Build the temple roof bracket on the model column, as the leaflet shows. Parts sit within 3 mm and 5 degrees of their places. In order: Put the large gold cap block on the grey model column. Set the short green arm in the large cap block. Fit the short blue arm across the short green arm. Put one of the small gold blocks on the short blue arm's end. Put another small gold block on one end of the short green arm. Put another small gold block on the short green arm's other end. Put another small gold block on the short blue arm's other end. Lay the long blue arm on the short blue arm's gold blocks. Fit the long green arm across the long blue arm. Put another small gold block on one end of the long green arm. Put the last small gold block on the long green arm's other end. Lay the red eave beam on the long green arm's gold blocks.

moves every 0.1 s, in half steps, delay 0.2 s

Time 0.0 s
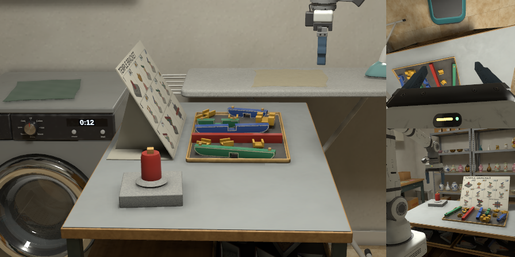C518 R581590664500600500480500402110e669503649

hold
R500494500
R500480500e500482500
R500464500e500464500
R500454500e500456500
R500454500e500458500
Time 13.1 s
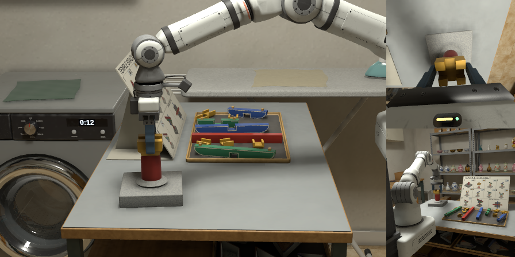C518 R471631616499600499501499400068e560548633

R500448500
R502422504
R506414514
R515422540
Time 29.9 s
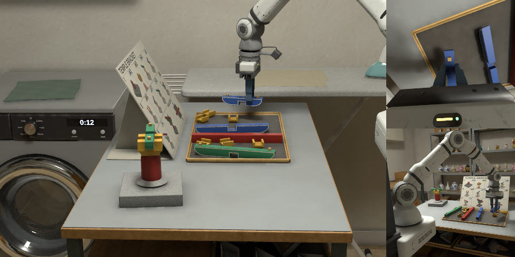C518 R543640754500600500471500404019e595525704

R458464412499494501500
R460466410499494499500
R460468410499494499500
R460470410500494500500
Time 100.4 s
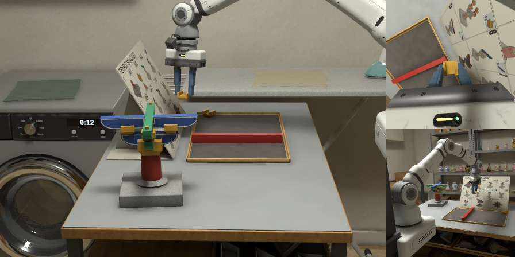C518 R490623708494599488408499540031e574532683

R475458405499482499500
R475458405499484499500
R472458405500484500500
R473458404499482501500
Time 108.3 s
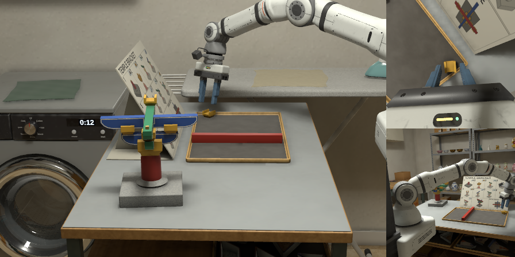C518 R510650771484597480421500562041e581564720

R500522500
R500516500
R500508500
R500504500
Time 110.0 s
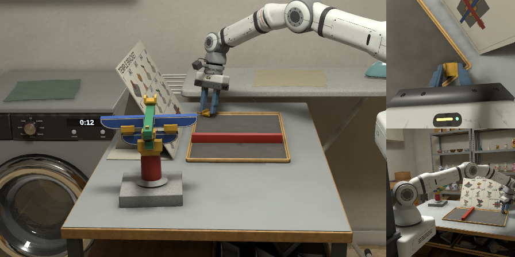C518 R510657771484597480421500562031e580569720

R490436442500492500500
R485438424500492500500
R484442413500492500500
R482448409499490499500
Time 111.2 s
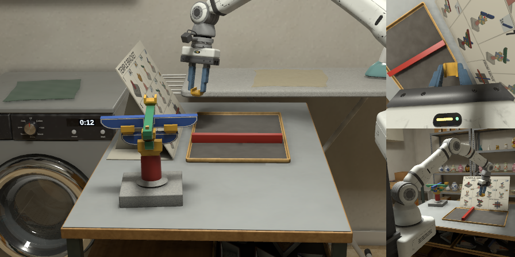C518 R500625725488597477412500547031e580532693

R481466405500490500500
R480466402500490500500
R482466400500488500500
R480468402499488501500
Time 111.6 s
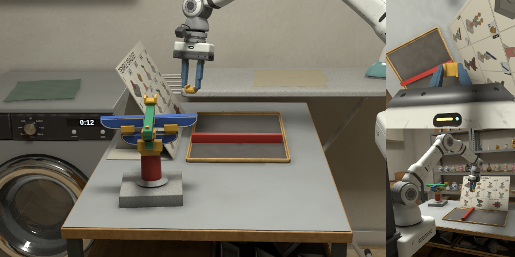C518 R495617704490597477409500541031e580525682

R480468402499490501500
R480468402499490499500
R480470402499490499500
R480474402500490500500
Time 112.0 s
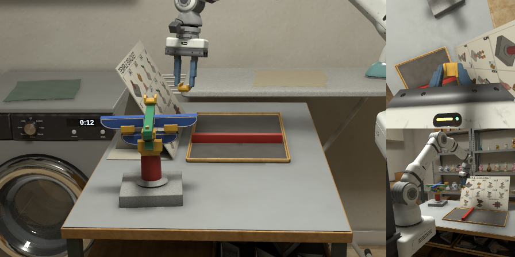C518 R491610683491597476406500533031e579521671

R480474402499490501500
R482472400499488501500
R482474400500488500500
R479476401500490500500
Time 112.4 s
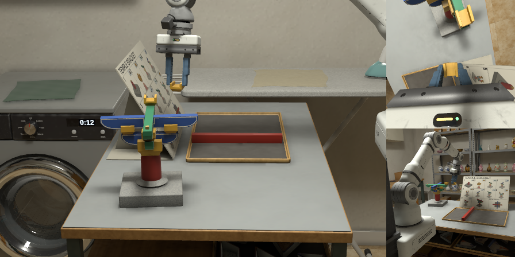C518 R486604661493597475403500525031e578520662

R480478399499490499500
R480478399500490500500
R480480399500490500500
R480482399499488501500
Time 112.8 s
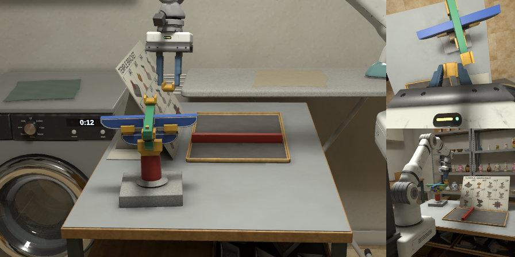C518 R481599639496597475402500517031e575523652

R480484399499488501500
R480488399500490500500
R480492399500490500500
R481498405497490500500
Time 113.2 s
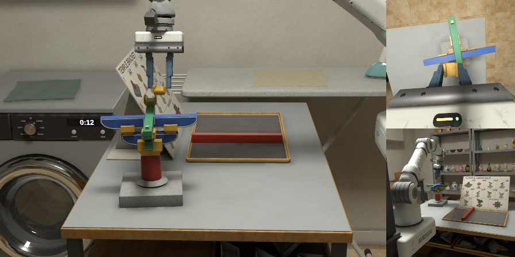C518 R477595617498597474400500509031e570529642

R484504416497490500500
R488516433500492500500
R489526450500494500500
R494530471
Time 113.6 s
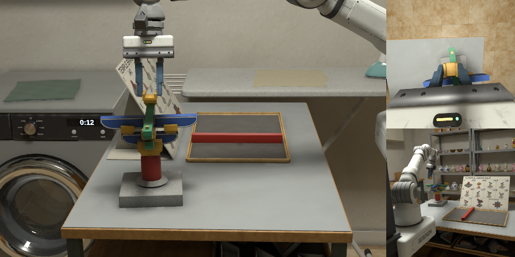C518 R473594597500597474400500501031e564541632

R498528490
R501516499
hold
hold
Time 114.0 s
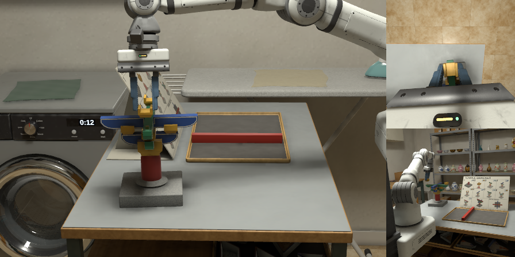C518 R471601590501597474400500499031e561548628

hold
R503506500
R504514498
R504518498
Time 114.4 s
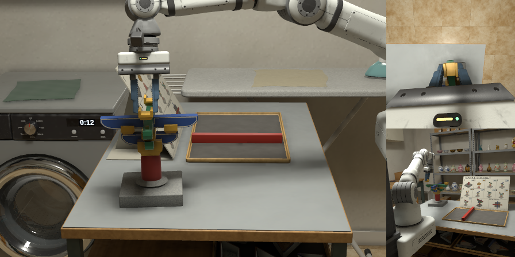C518 R471601590500597474400500499031e561548628

R501518499
R500516500
R500514500
R500510500
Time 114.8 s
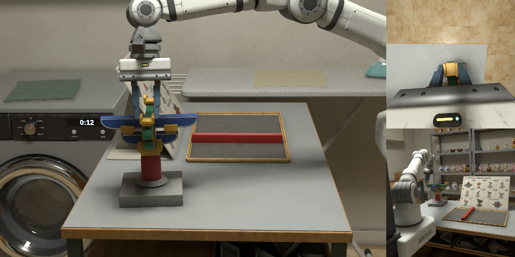C518 R472605589501597474400500499031e561547628

R501506501
hold
R500500500
hold
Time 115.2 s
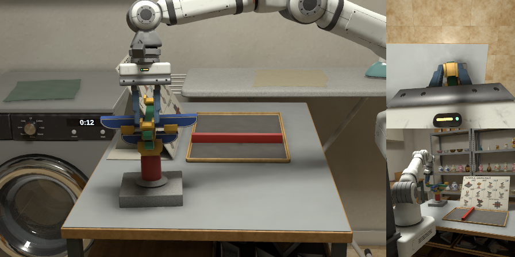C518 R472607590500597474400500499031e561547628

hold
R500500500501500501510
hold
hold
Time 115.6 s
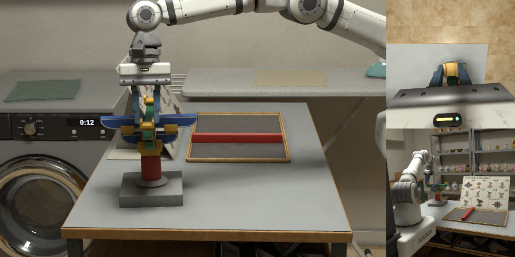C518 R471607590500597474400500499031e561547628

hold
hold
hold
R500474500
R503450505500498500500
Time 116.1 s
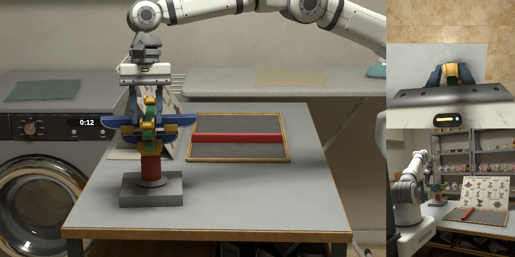C518 R471608590500597475400500499041e562547627

R514442526500490500500
R528450552503480500500
R538472577506474500500
R546498592506468500500
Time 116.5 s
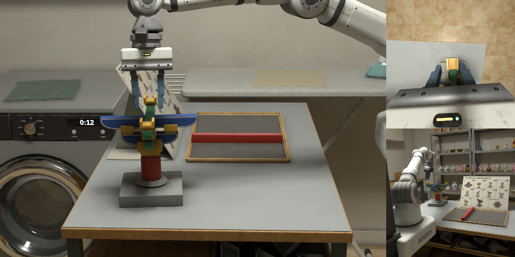C518 R473598593501597475400500494041e563544629

R548514597506466500500
R548522597506466503493
R546526595506466503500
R546528595506466503500
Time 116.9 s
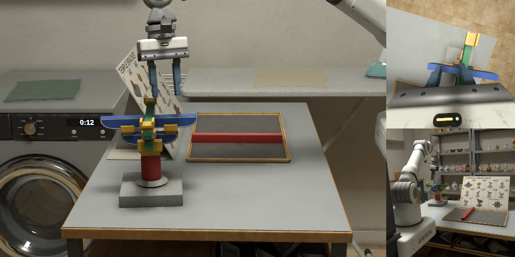C518 R483598613506598480404500470041e570530637

R545532594506466503500
R545532591506466503500
R543534593506466503500
R542536591506468503500
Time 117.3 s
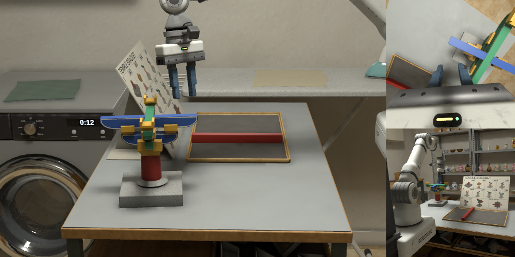C518 R493605633508599485415499447034e577521645

R542538591506468503500
R543538590504468504500
R543540590504468504500
R543542590504468504500
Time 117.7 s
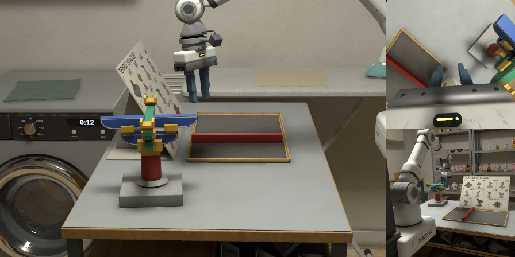C518 R503613653509599491431500428034e581516653

R542542588504468504500
R540542587503468505500
R540544587503468505500
R540546587503468505500
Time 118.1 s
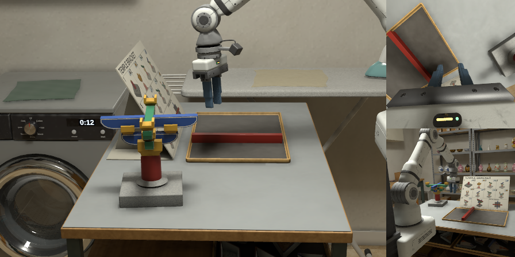C518 R512622672507600495450500413034e585514660

R540548584503470505500
R539550583503470505500
R535550577502472504500
R531548568502476504500
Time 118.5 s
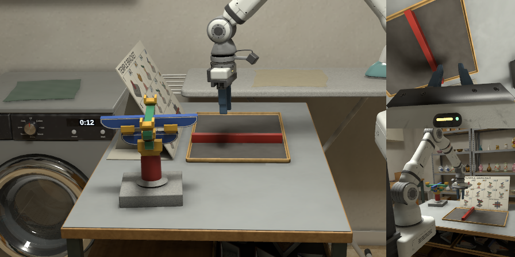C518 R521633690503600498472499404034e587514669

R527542554502480504500
R522538541503484503500
R513536525501490501500
R505530512
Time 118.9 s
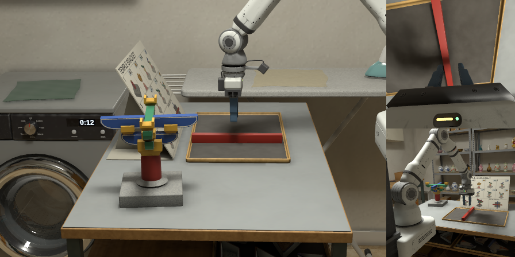C518 R528643704500600500489500401034e586517677

R502516504
R500504500500500500500
hold
hold
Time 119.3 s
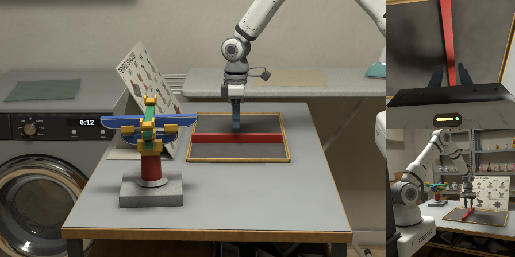C518 R529648707500600500492500400034e585519680

hold
hold
R503516500
R504532498
R501538499
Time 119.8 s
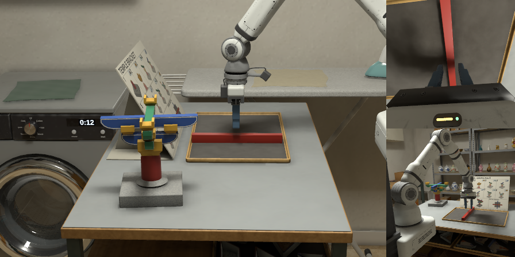C518 R529648707500600500492500400034e584520680

R500534500
R500524500
R500514500500500500480
R500506500
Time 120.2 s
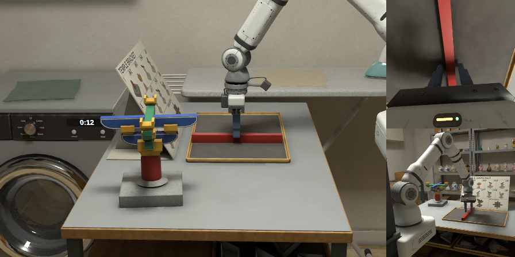C518 R529656706500600500492500400034e581523682

R500504500
hold
hold
hold
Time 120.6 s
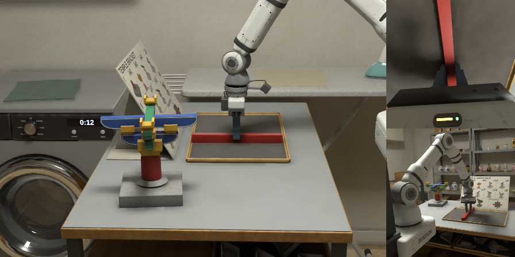C518 R529657706500600500492500400020e580525682

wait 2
R501478499
R498454496500502500500
R484440475500512500500
R469440451500522500500
R458440436500530500500
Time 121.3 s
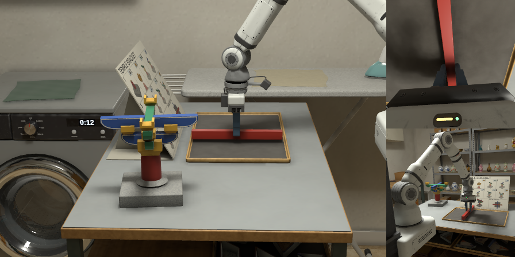C518 R529653706500600500491500400019e582522681

R456440429500534500500
R455440427500534500500
R453442426500532500500
R453442426500534500500
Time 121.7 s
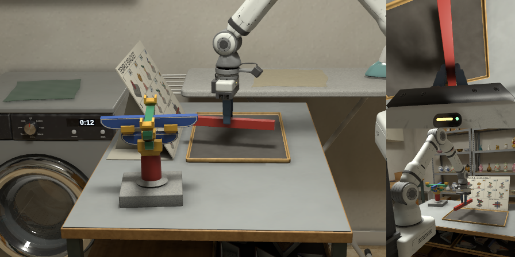C518 R521640694500600500471500404019e584517672

R455442427499534501500
R455442427499534501500
R453442426500534500500
R453444426500534500500
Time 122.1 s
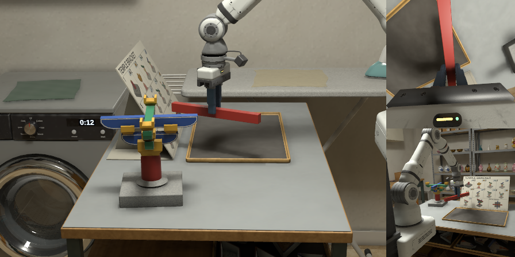C518 R511627678500600500448500415019e585514663

R453446426500534500500
R453446426500534500500
R452446425499534501500
R452446425499536501500
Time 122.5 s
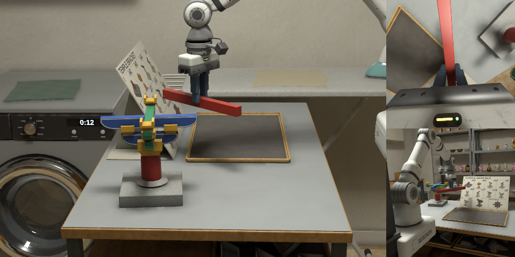C518 R500615662500600501428501431019e583515655

R453448423500536500500
R452450422500536500500
R450454421499536501500
R450456423499536501500
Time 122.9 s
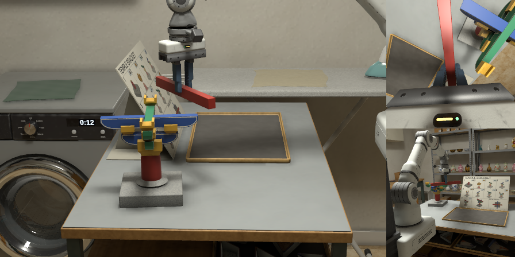C518 R490603645500600501412500453019e579519648

R452460425500534500500
R455470427500532500500
R457482434500530500500
R466500448499524501500
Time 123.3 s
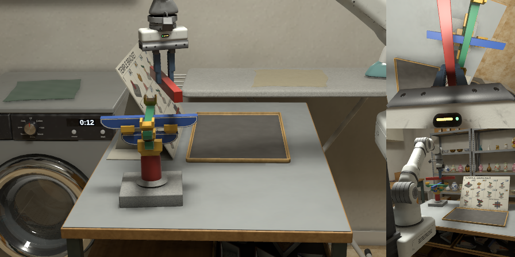C518 R479594629500600500402500478019e571528640

R477518460499518501500
R487524478500510500500
R494526492500504500500
R499518499
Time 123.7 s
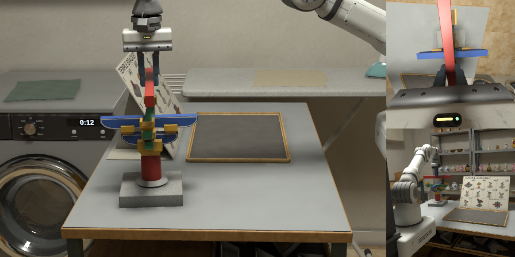C518 R472593617500600500400500496019e563542634

R501504501
hold
hold
R501508501499500501500
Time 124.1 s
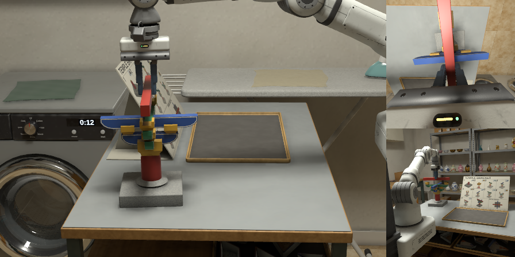C518 R471597616500600500400500498019e562544633

R504516501
R504518501
R501516499
R500516500
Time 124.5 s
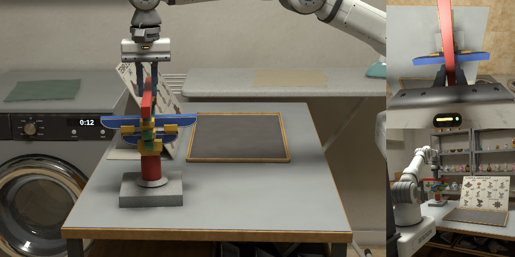C518 R471599616500600500400500498019e563542634

R500516500
R500512500
R500508500
hold
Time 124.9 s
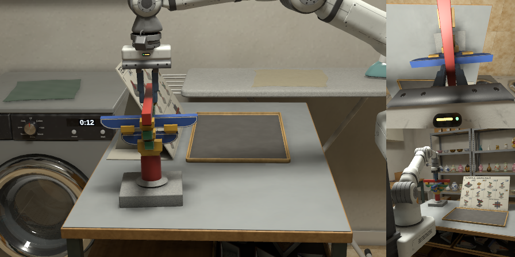C518 R471603616500600500400500498019e563542634

hold
hold
R501500501500500500510
hold
hold
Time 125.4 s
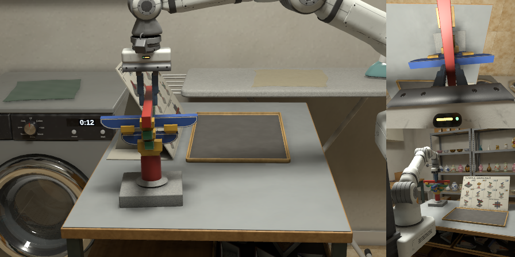C518 R471604616500600500400500498019e563542634

R501498499
hold
hold
hold
hold
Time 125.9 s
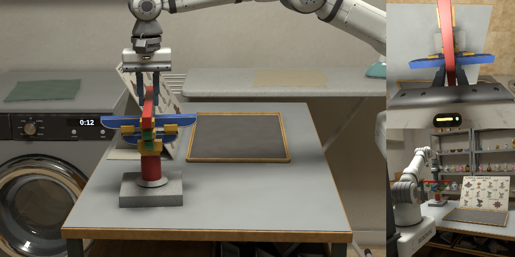C518 R471604616500600500400500498027e563542634

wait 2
R500478500
R500456500
R509436502
R523428504500500500540
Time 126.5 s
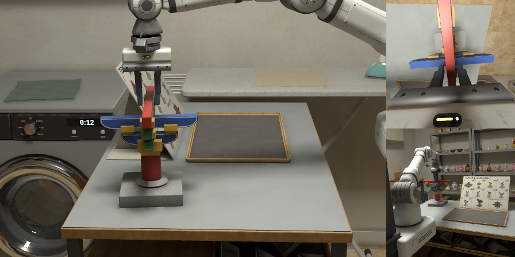C518 R471603616500600500400500498029e563542634

R543428509500500500540
R562436512500500500540
R576446514500500500536
R580458515
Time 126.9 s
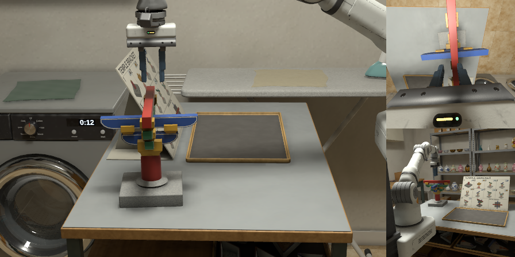C518 R476588617499600500400499498034e568534634

R579472514
R572486513
R559500512
R546512509
